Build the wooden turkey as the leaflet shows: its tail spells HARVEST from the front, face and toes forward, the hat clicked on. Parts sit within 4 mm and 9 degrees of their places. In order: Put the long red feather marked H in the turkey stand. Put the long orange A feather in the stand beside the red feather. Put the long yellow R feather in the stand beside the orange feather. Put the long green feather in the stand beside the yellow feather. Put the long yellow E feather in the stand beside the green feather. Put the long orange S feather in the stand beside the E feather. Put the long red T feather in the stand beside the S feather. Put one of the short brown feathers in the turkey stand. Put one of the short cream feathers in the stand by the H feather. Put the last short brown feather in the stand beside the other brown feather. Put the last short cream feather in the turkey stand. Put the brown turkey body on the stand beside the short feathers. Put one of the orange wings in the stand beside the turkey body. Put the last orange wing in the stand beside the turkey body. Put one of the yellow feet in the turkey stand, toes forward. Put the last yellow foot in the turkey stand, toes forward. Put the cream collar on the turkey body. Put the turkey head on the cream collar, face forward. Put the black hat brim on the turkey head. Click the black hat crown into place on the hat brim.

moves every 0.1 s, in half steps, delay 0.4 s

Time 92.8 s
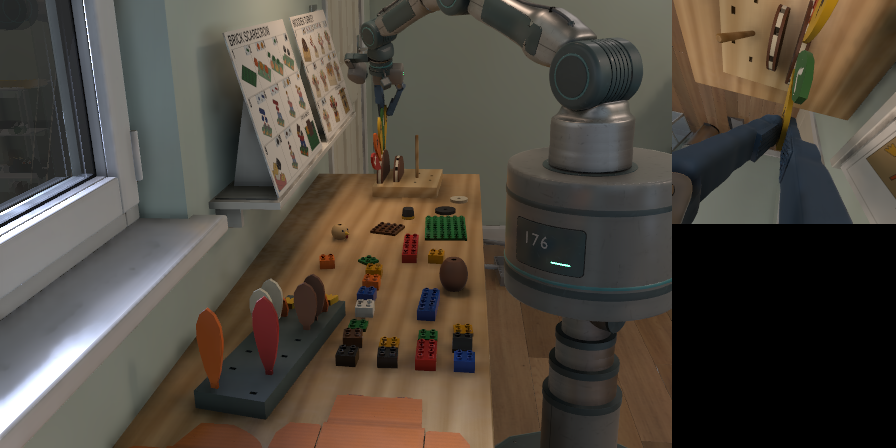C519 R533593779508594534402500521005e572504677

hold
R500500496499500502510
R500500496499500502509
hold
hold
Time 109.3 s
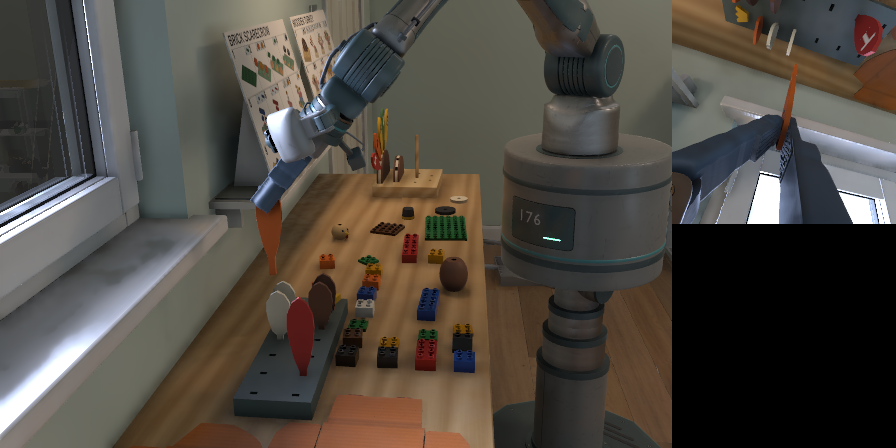C519 R467575514436576511484501401005e567483570

R507456519
R512448533
R518444555
R524450576
R529460595
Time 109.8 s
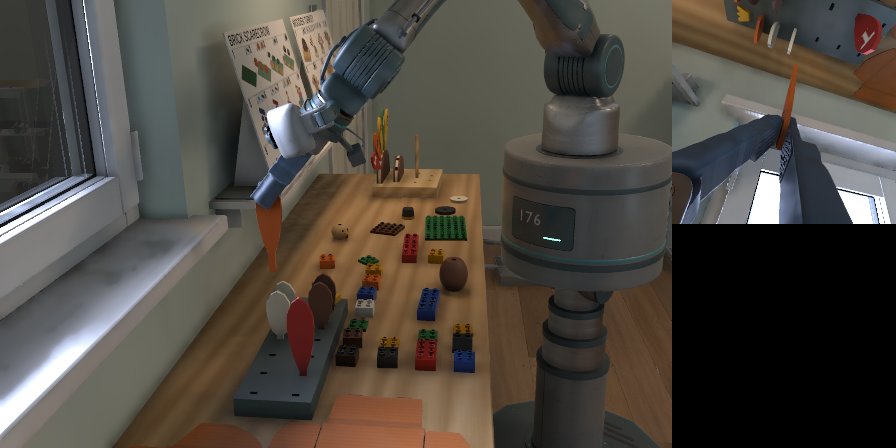C519 R467572515436576511484501401005e568480572

R532470604
R534480610499502497500
R535486611498506496500
R535492611493510496500
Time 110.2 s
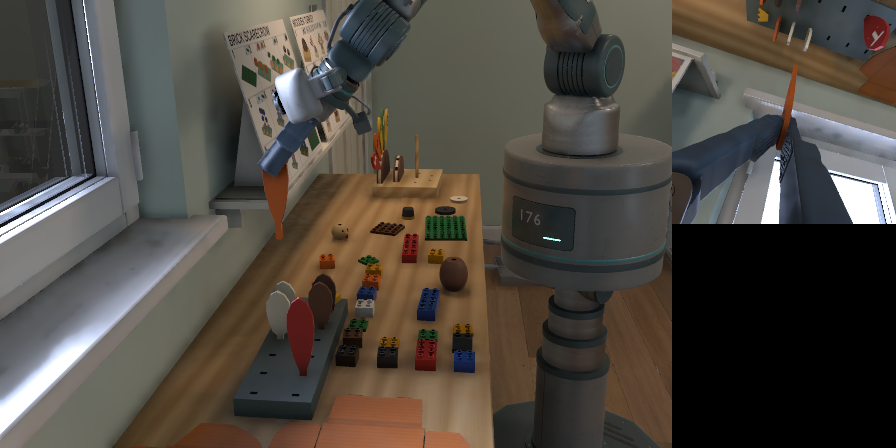C519 R471562527436576510485500401005e575467582

R535496611490514494500
R537500612486518492500
R537502612485522491500
R538504610485524491500
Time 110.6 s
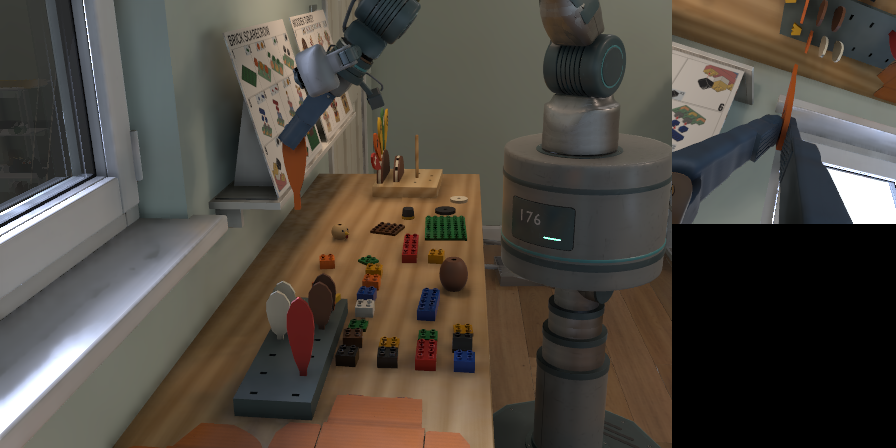C519 R478558550437577510483498402005e582456596

R538506610485524491500
R538508610485524491500
R538508610485524491500
R537508607485524491500
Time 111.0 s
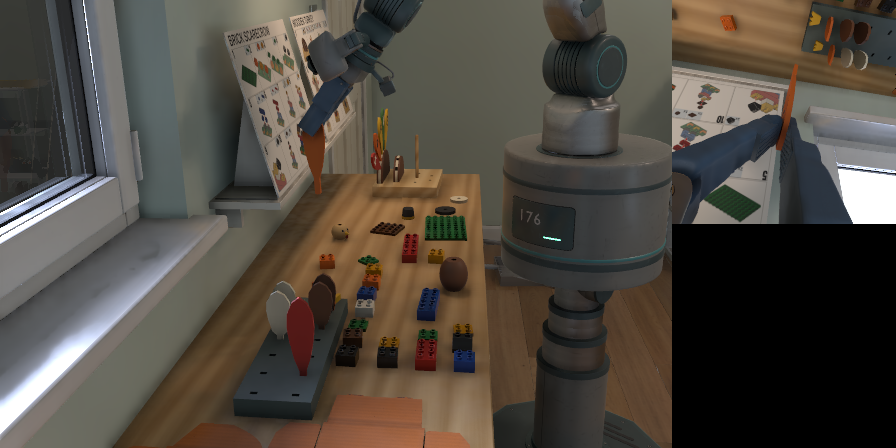C519 R485559573442581509470489405005e589449609

R539510608486524489500
R538512610486524489500
R536512609487524490500
R536512609487526490500
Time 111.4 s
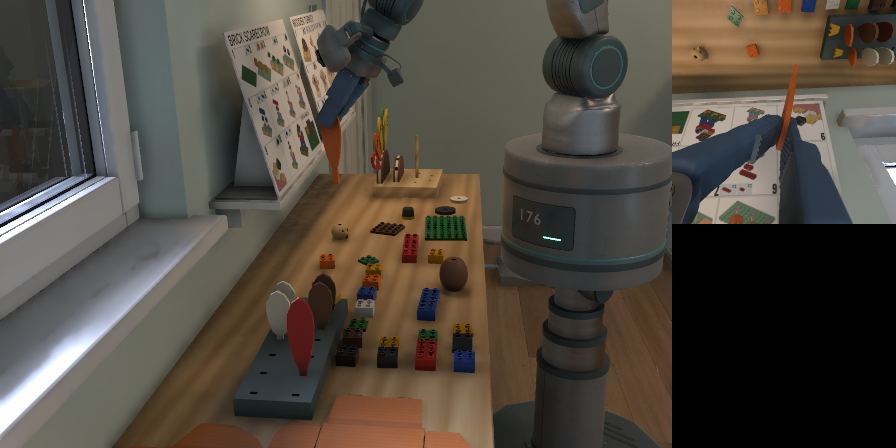C519 R493561596449586508453481414005e595445619

R537512607489526491500
R539514608490526489500
R539514608490526489500
R538516610490526489500
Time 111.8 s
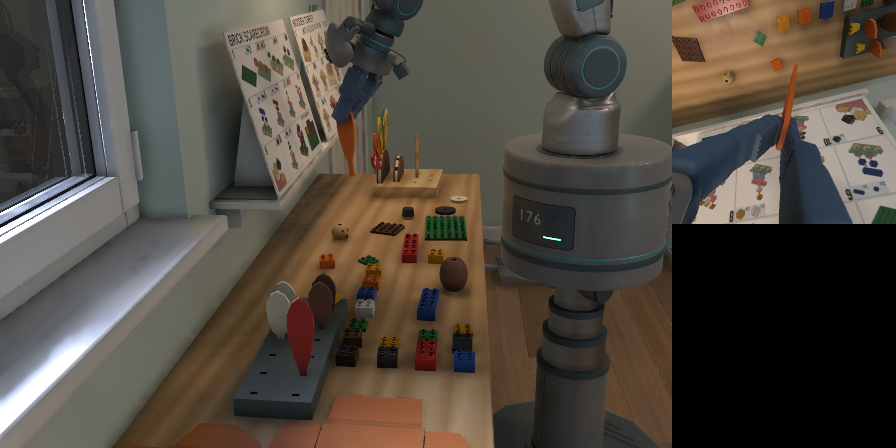C519 R500564619457590506438476426005e600444627

R538516610490526489500
R539516608491526488500
R539516608493526489500
R539516608493526489500
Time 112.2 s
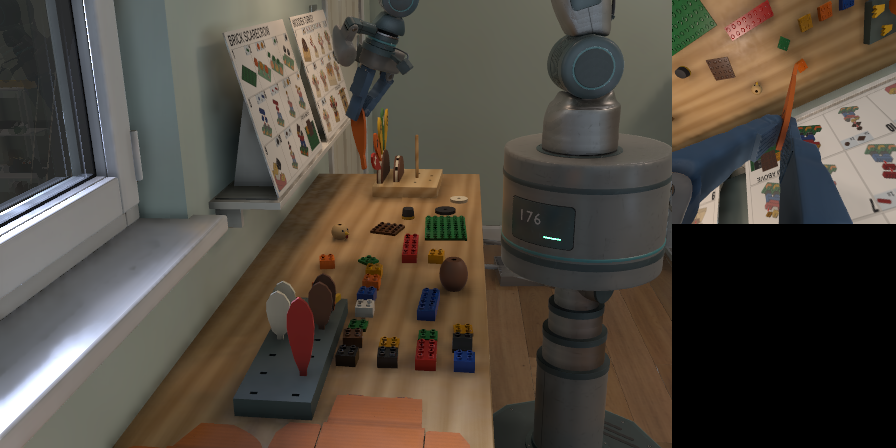C519 R507567642465593505423474441005e601443633

R538516610493526489500
R536516609494526487500
R536518609496528488500
R536518609496528488500
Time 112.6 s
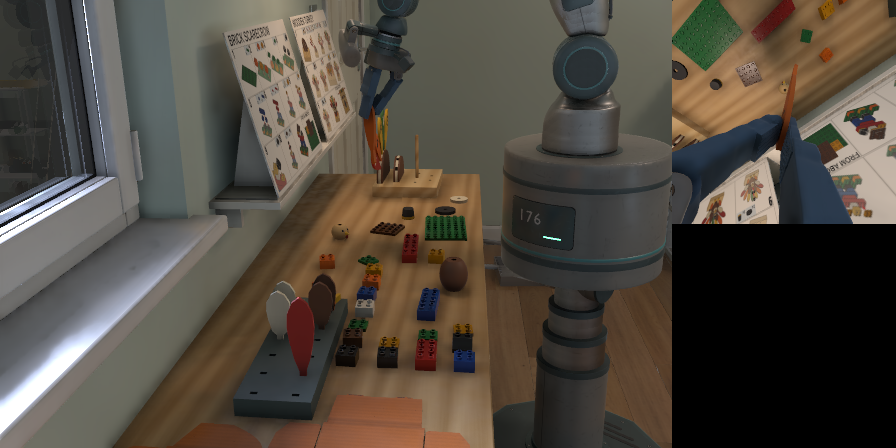C519 R515571664473596504412477458005e598445640

R538516610496528488500
R538516610496526488500
R535516611497526489500
R535516611498528487500
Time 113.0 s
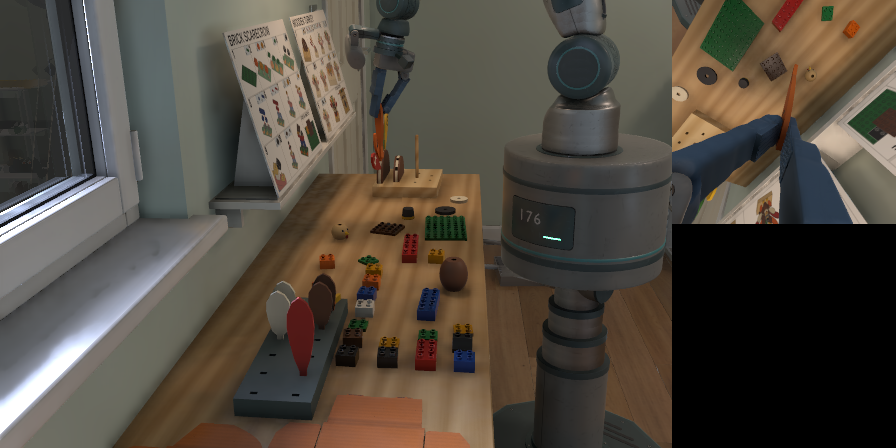C519 R522575687481598502404482478005e593447650

R535516611498528487500
R534516610498526487500
R534516610500524488500
R533516611501520491500
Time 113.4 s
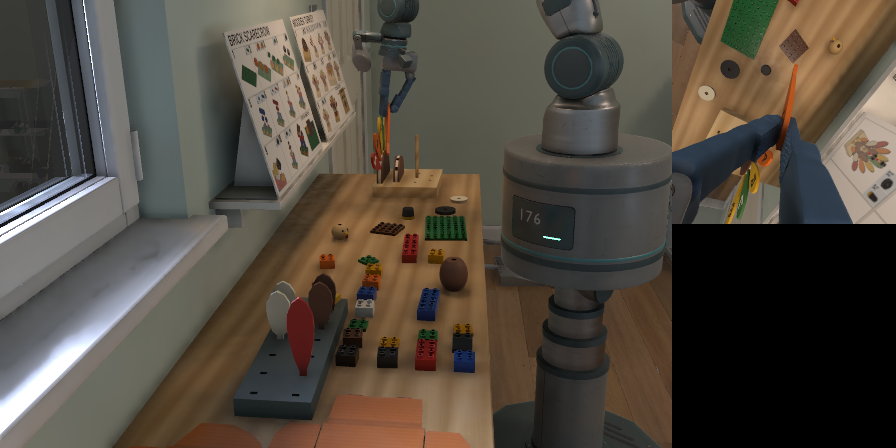C519 R529579710489599501401489497005e589453663

R531516610500514493500
R529516609
R528516611502502497500
R528514611
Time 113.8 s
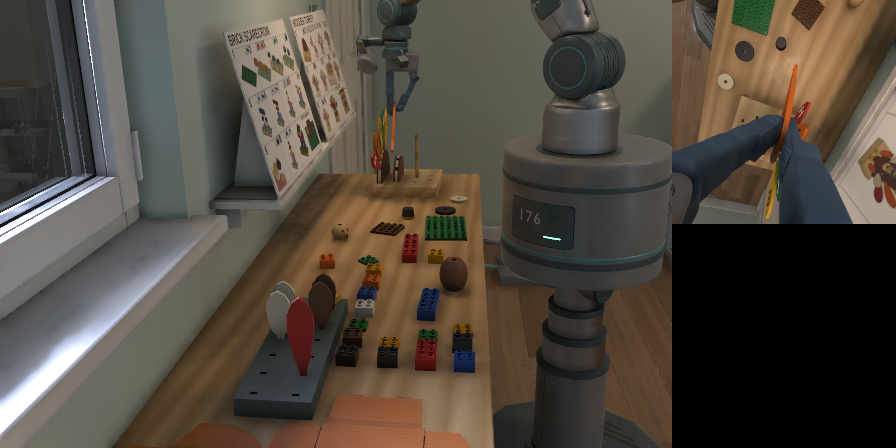C519 R536583733497600500401497516005e586460677

R525514612
R524516611
R520516609
R514514603
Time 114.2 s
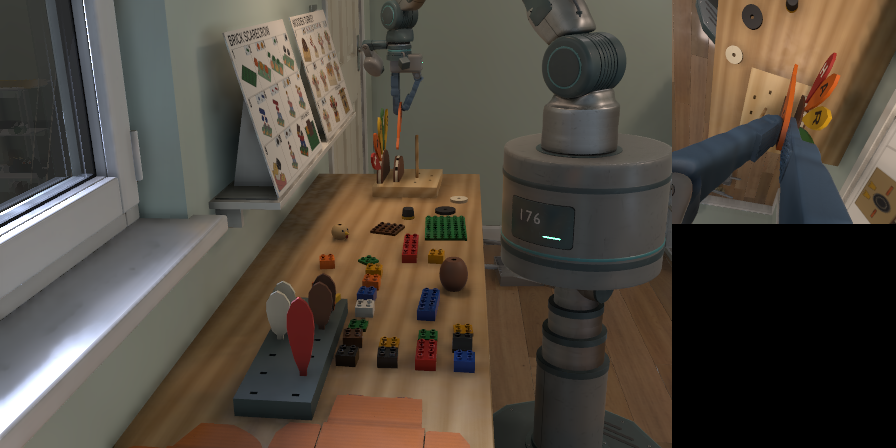C519 R542586756500600499402500521005e585471691

R508510594
R499506579
R486504562
R467502543
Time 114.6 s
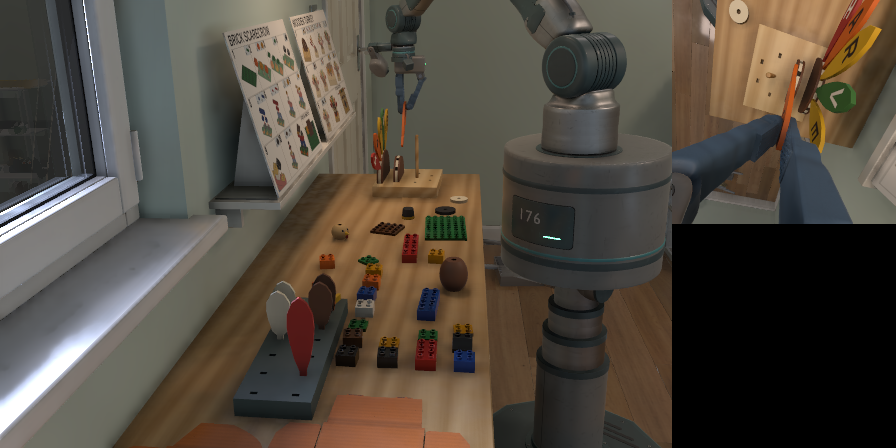C519 R547590779500600499402501521005e586485705

R453502527
R450508512
R460514501
R475514492
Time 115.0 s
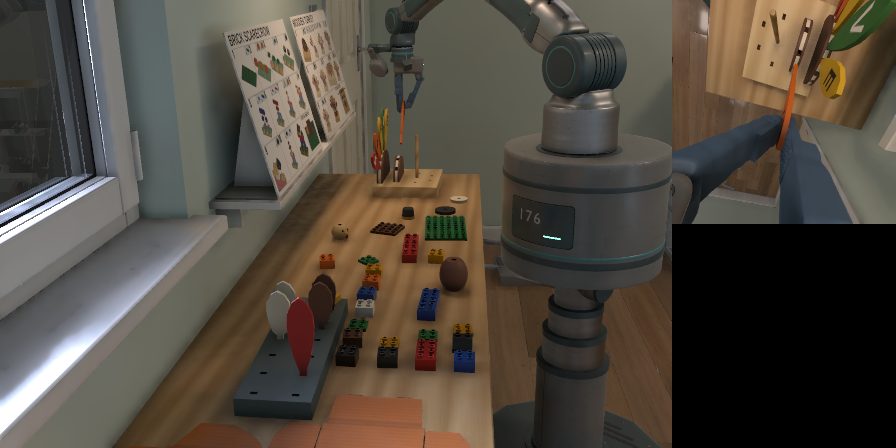C519 R546591795501600499402501521005e584500714

R488512488
hold
hold
hold
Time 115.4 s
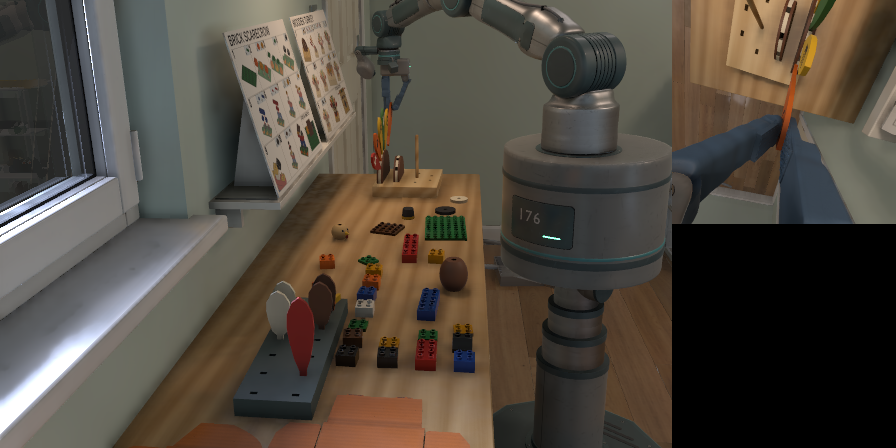C519 R536594798501600500402501521005e579509715

hold
hold
hold
R500498496
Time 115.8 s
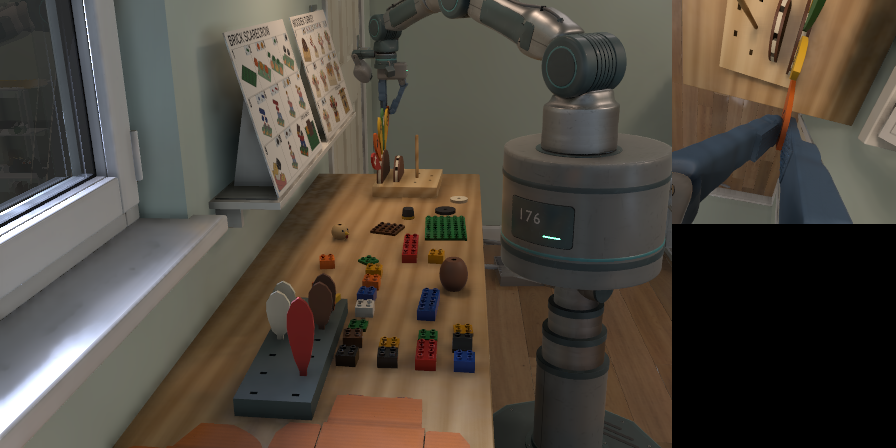C519 R535595797501600500402501521005e579508715

R500498493
hold
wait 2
R504498493
R508500491502502501500
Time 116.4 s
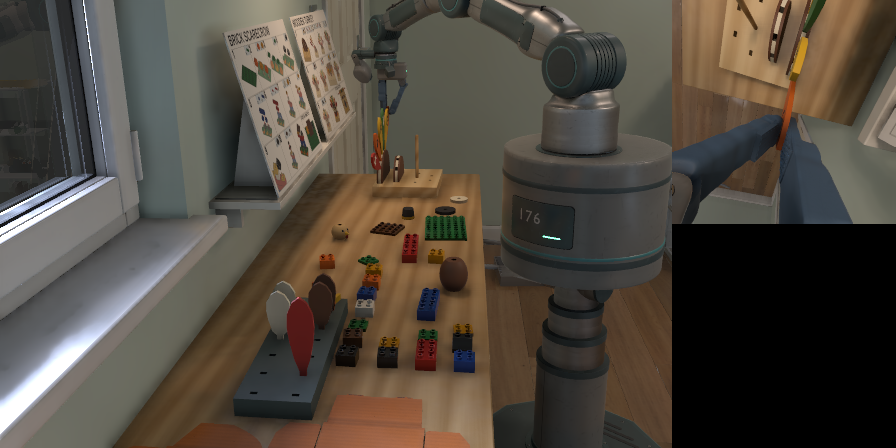C519 R535595796501600500402501521005e579508714

R507502488
R503506488
R500506488
R497508489
R498510487
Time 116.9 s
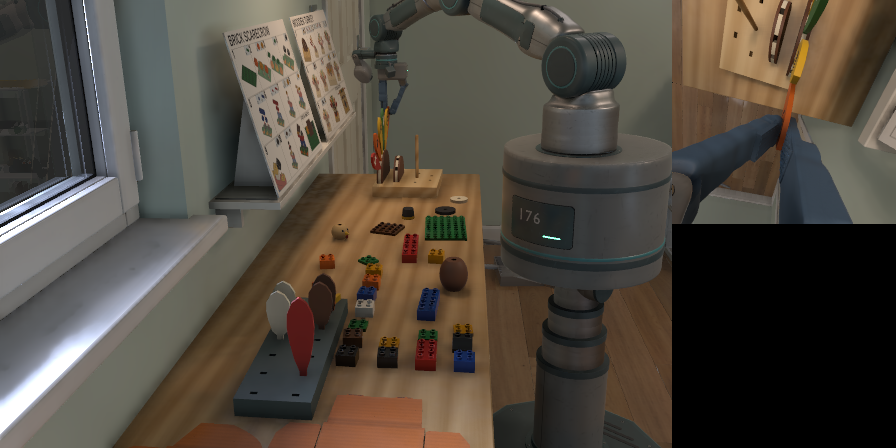C519 R536596795500600501402500521005e579505714

R499514483
R499514483
R496514483
R497510486
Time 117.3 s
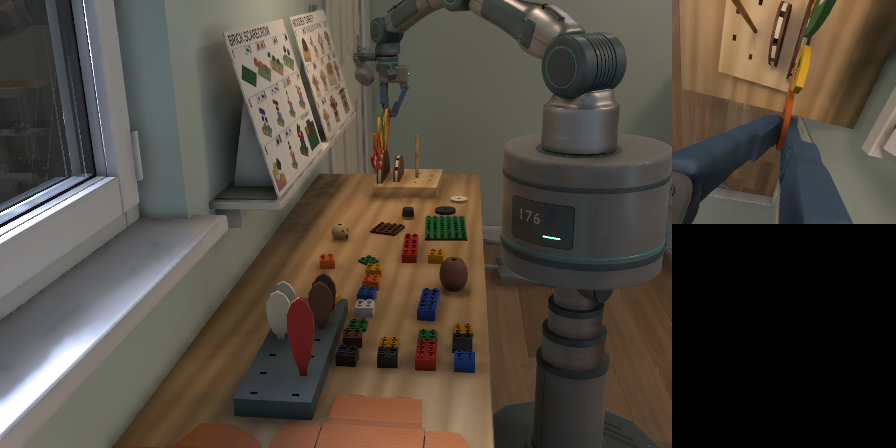C519 R536598794500600501402500521005e579504713

R499506490
hold
hold
R500500496500500500510
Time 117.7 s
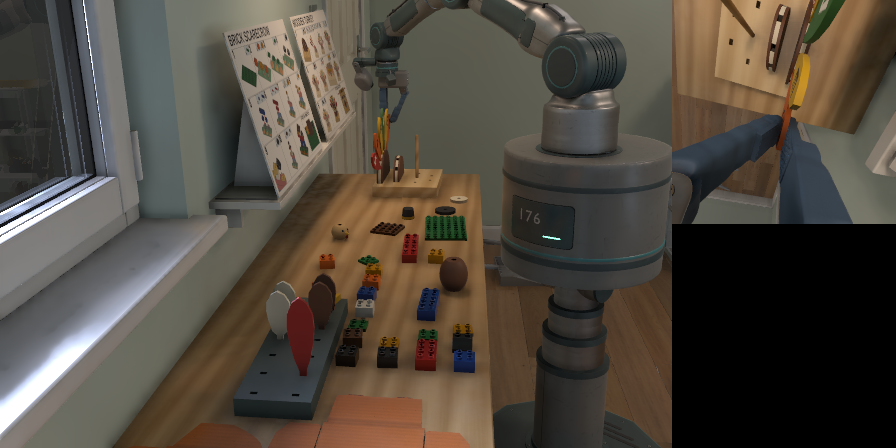C519 R535602791500600501402500521005e578503712

R500500496500500500509
hold
hold
R501496498
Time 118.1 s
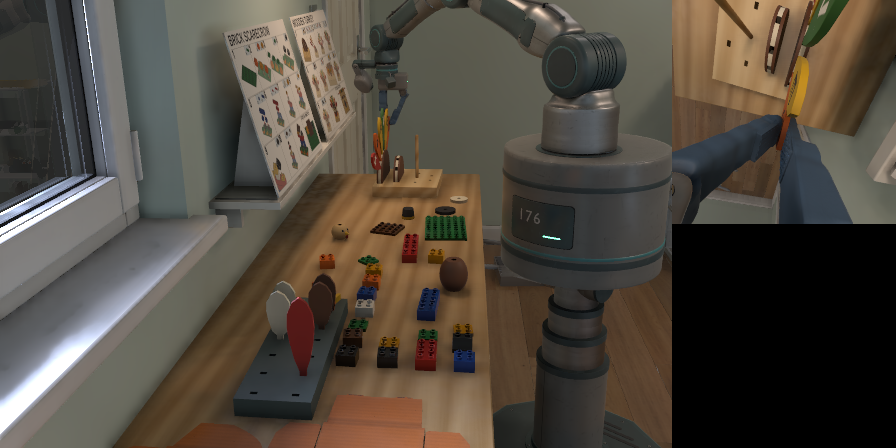C519 R535602790500600501402500522005e578502712

hold
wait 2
R498490499
R496482500
R496470500
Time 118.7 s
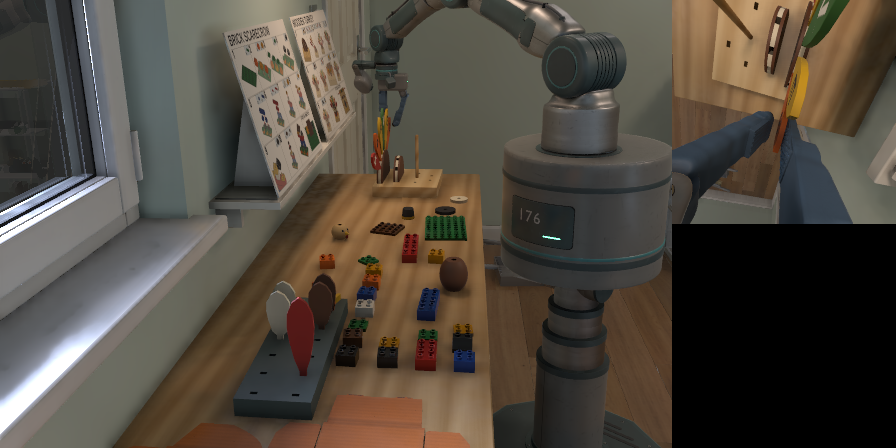C519 R535602790500600501402500521015e578502712

R499458497
R500448496
R501444491
R498438480
R496434460
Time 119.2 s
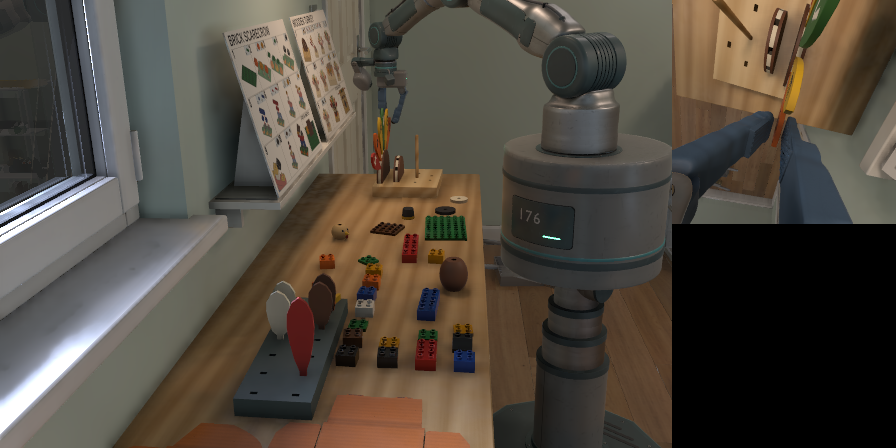C519 R534598790500600501402500522015e578501711

R494438433
R491448412
R487462396
R486474388
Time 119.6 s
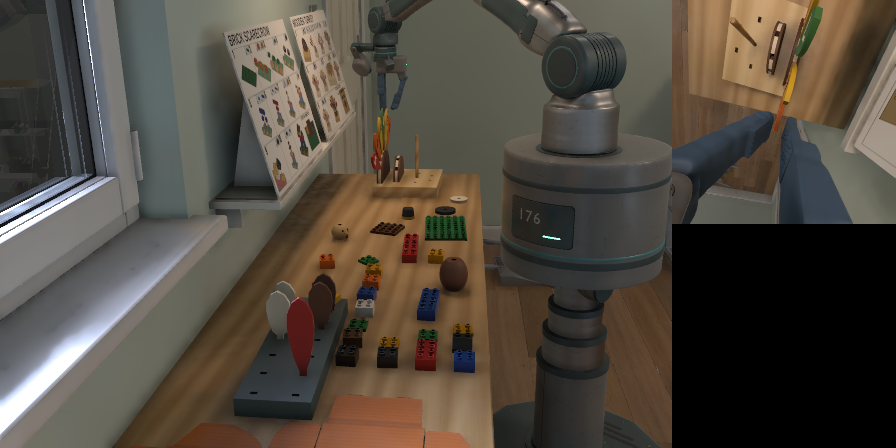C519 R534587788500600501402500522015e580492707

R487484384
R487488384
R487494384
R487498384
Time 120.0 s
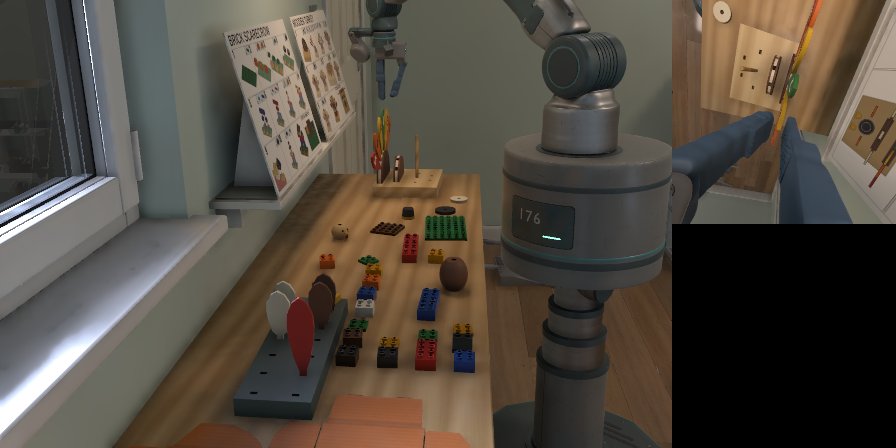C519 R532577769500600501402499521015e581475693

R487502384
R487504384
R487506384497500501500
R487508384497500501504
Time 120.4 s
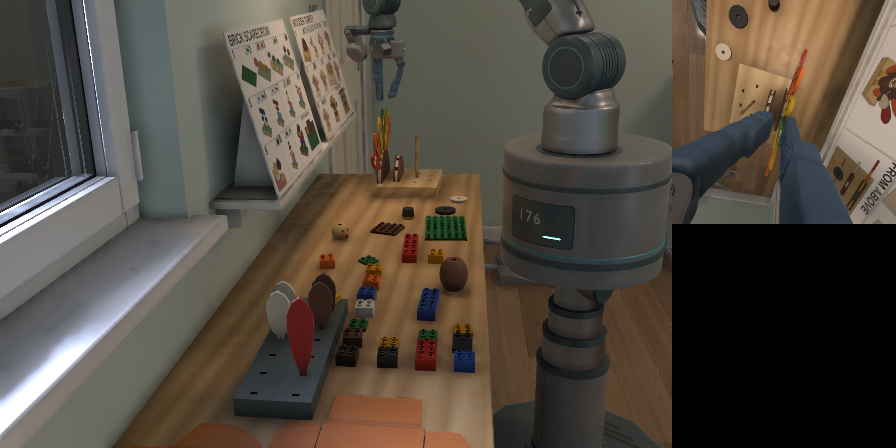C519 R529576745500600502402499521015e582463679

R488508385497496501500
R487508387499492502500
R486508386500486504500
R486508386500482504500
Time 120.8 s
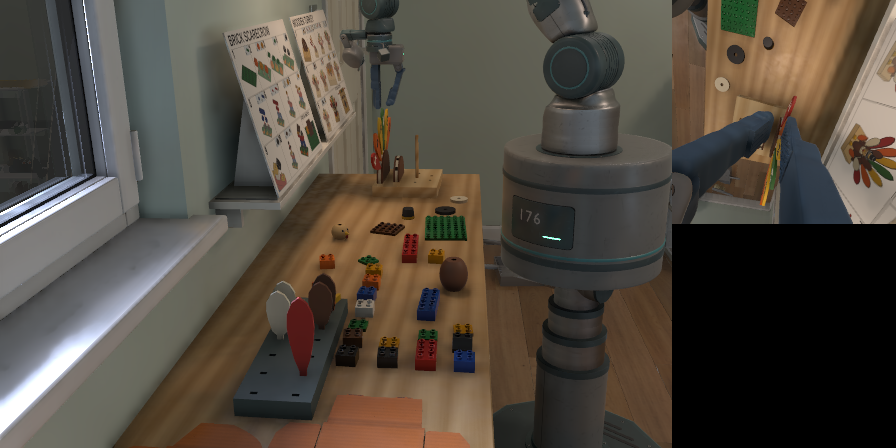C519 R525577721500600501402499521015e583457666

R486506386499478506500
R484506385500474507500
R484506385500474507500
R485508387500474507500
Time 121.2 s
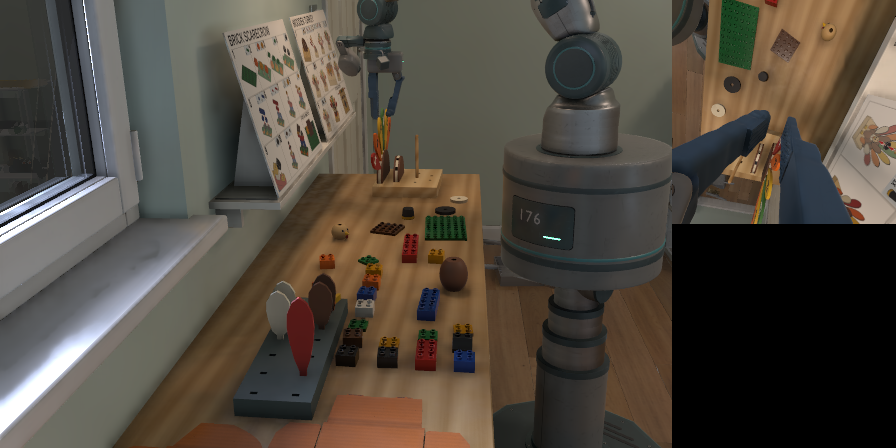C519 R522580697498600502401498514019e584452655

R485508387500474507500
R483506386503474507500
R483506386503474507500
R483506386502474508500
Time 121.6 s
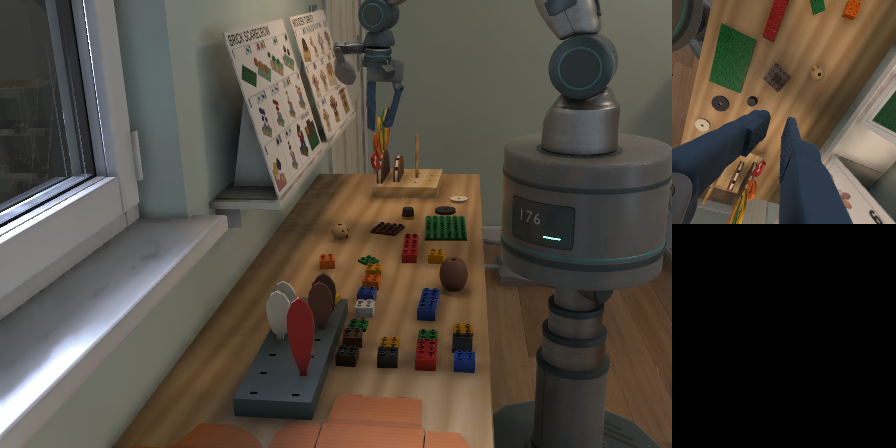C519 R519581673493600502400493497019e585449645

R483508386500474507500
R481506385503474507500
R481506385503474507500
R482506384503474507500
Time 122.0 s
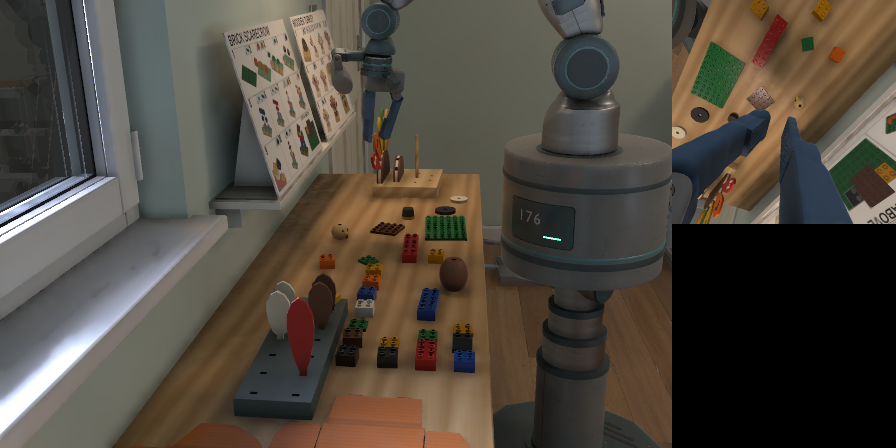C519 R515583650488599504403490478019e585448635

R481506385503474507500
R481506385503474507500
R481506385505474508500
R481506385506474506500
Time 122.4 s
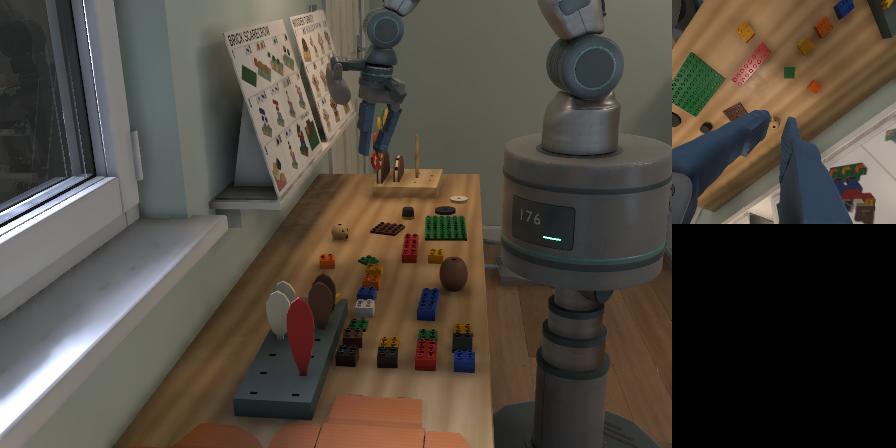C519 R511585626483598504409486460019e583449626

R480506384506474506500
R480506384506474506500
R481506385506474506500
R480504387506474506500
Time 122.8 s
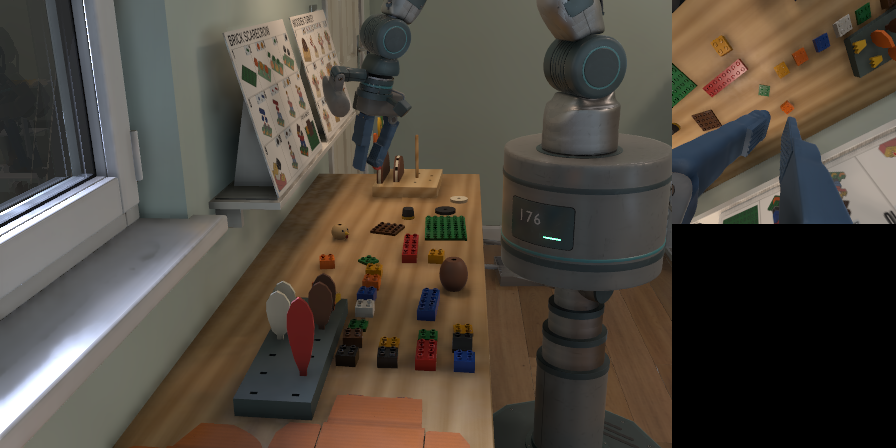C519 R507587602478597505419485444019e580452615

R480504387506474506500
R480506387506474506500
R481506385506474506500
R480506387507476507500
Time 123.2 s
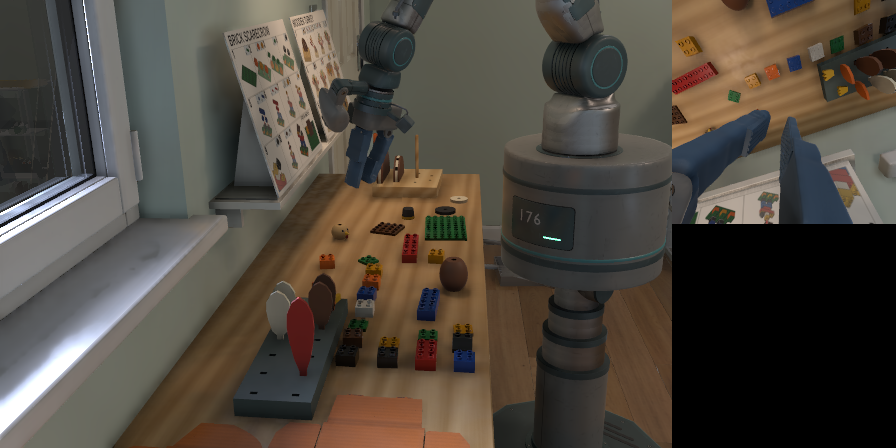C519 R503589578474596506431486429019e576457603

R480506387507476507500
R482508388509476505500
R482508388509476505500
R479508389507476507500
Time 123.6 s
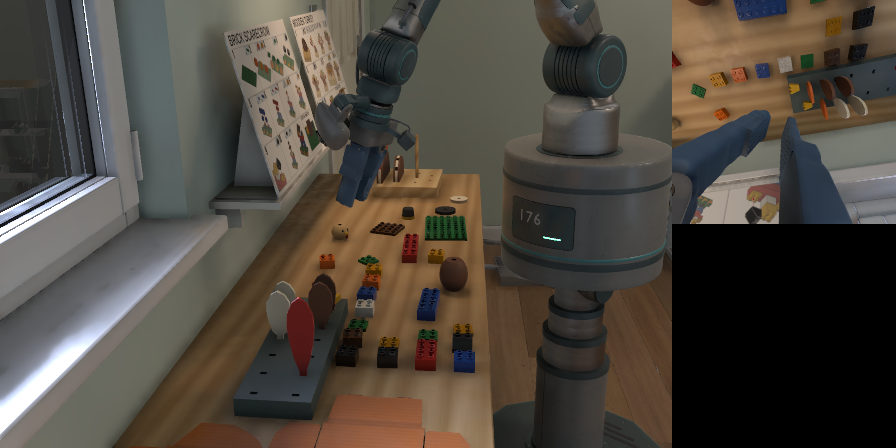C519 R498590554469595506446488417019e573464590

R479508389507474507500
R479508389510476506500
R478510390510478506500
R479514393509480505500
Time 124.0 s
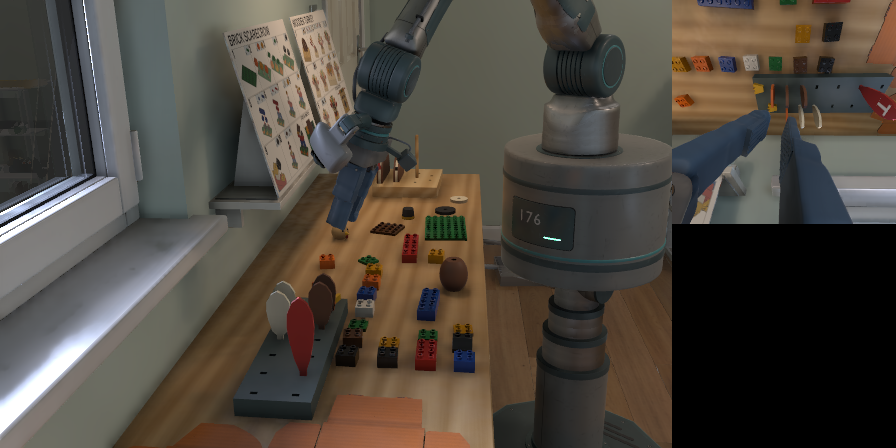C519 R494592530464593507461492408019e570474576

R479514405505484503500
R480514417502490504500
R482512437
R487512452499496502500
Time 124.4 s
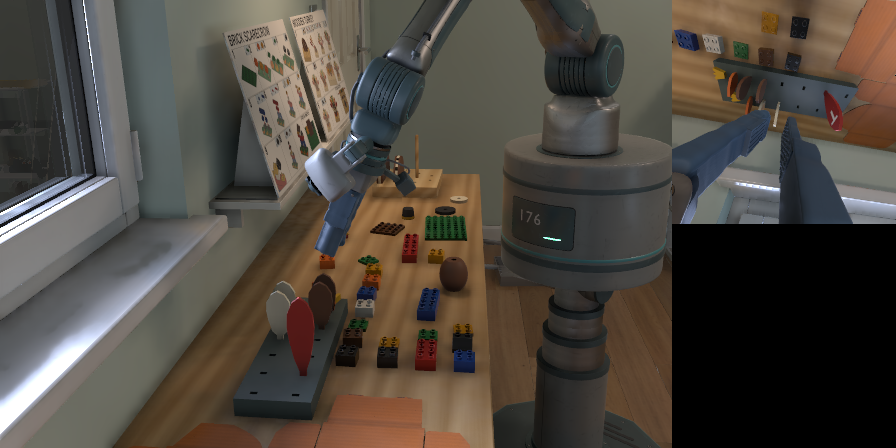C519 R489595507460591508477499403019e568490563

R491506476
hold
hold
hold
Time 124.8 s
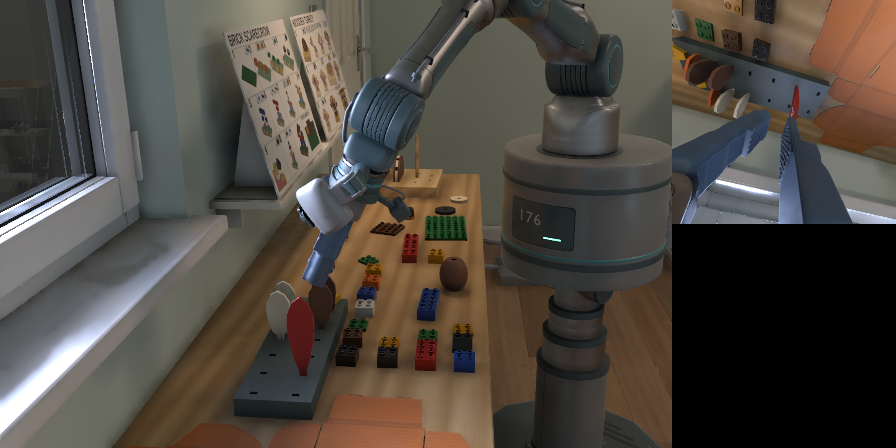C519 R485598490458590508483501402019e566505555

R501498503
hold
hold
R500498507
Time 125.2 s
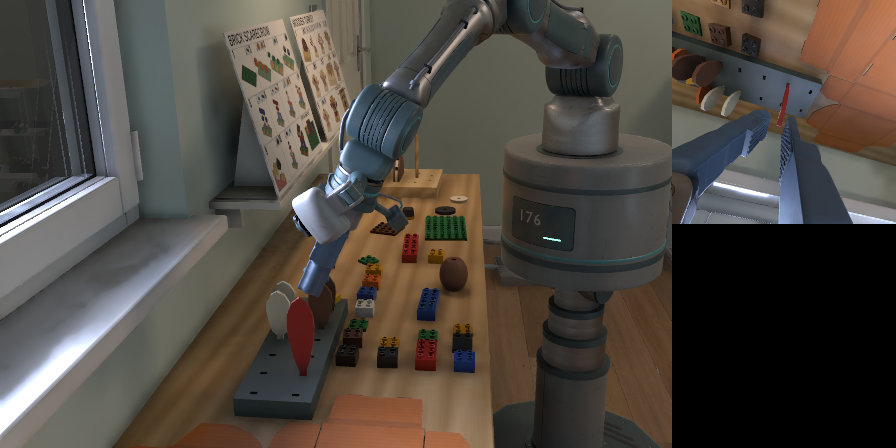C519 R484599488458590508484501401019e566506554

hold
hold
hold
R497500498
R494504494
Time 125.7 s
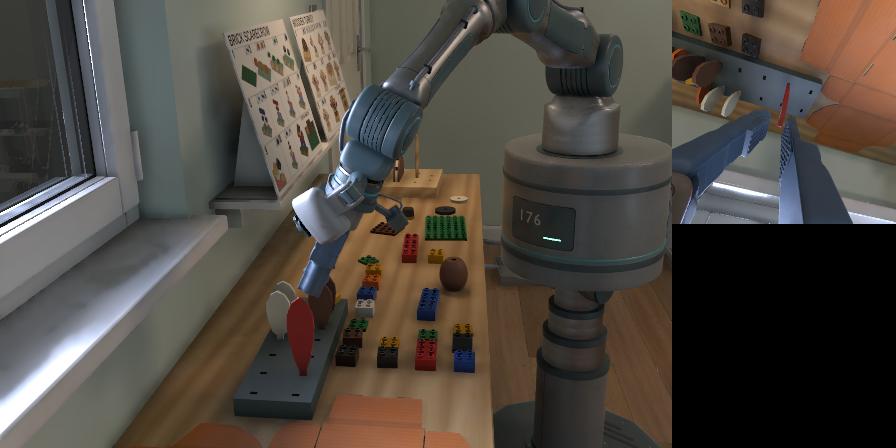C519 R484599489458590508484501401019e566506554

hold
hold
hold
hold
hold
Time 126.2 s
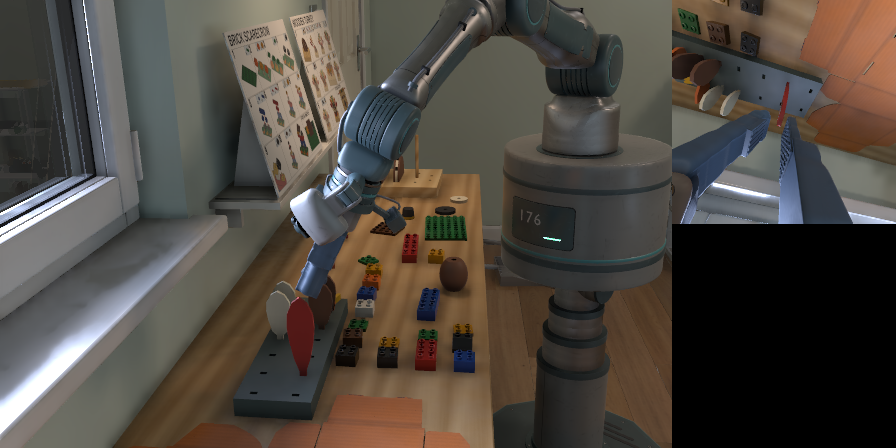C519 R483600488458590508484501401019e566509554

R501498503
R501502503
R498508503
R492518505
R485530505
R483536508
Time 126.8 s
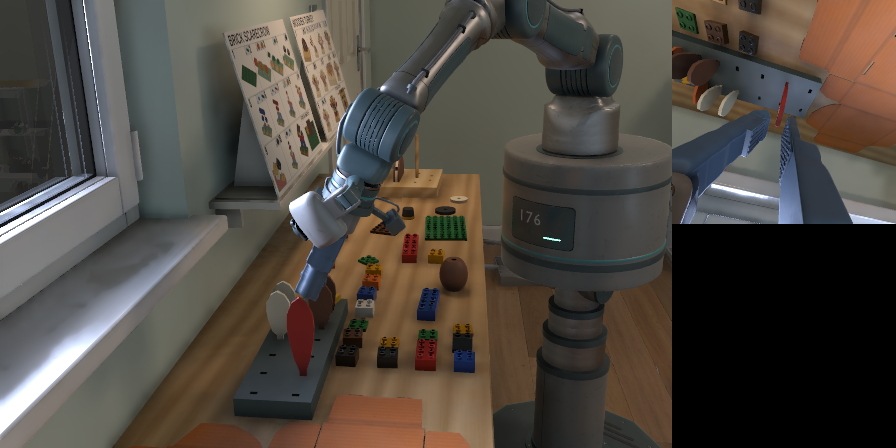C519 R483600488458590508484501401019e566509554

R483534508
R489526510
R494516510
R498508508
